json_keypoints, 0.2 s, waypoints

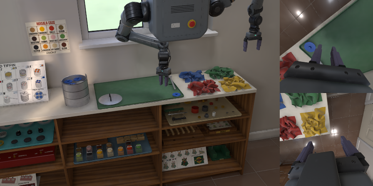R 167 -627 1125, 0 0 -100, 0 -100 0, 94. L 169 32 941, 0 0 -100, 73 69 0, 32. Base. Camera -1623 566 1822, 87 -17 -45, -22 -98 -4
{"right": {"points": [166.7, -626.7, 1245.5, 166.6, -569.8, 1125.4, 166.6, -683.8, 1125.5]}, "left": {"points": [169.7, 32.1, 1061.1, 187.9, 49.6, 941.0, 150.4, 14.0, 941.3]}, "base": [0.0, 0.0, 0.000]}

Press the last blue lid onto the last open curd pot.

{"right": {"points": [166.5, -626.6, 1245.4, 166.5, -569.6, 1125.4, 166.5, -683.6, 1125.4]}, "left": {"points": [149.9, -47.1, 1037.9, 168.8, -29.2, 918.0, 131.1, -64.6, 917.9]}, "base": [0.1, -0.2, 0.000]}
